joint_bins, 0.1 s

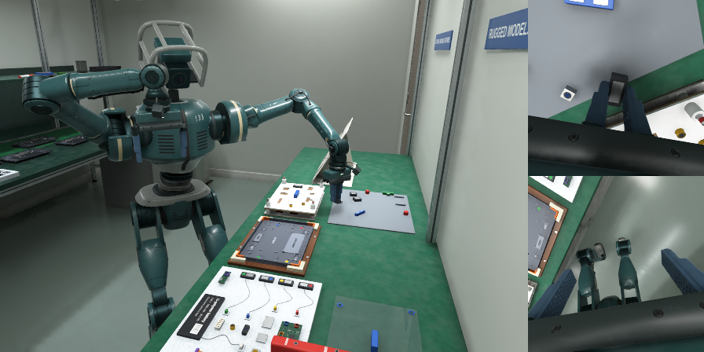R joints 130 37 -100 103 -56 97 -115, 392 -141 344, 0 0 -100, 0 -100 0, 110. L joints 16 105 -45 101 -80 60 7, 308 550 57, 0 0 -100, 10 -99 0, 19. Torso joints 366. Base. Camera 1384 -361 616, -83 45 -32, 47 88 0

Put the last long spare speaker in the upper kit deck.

128 128 128 128 128 128 128 255 135 143 108 140 133 115 90 0 128 128 128 128
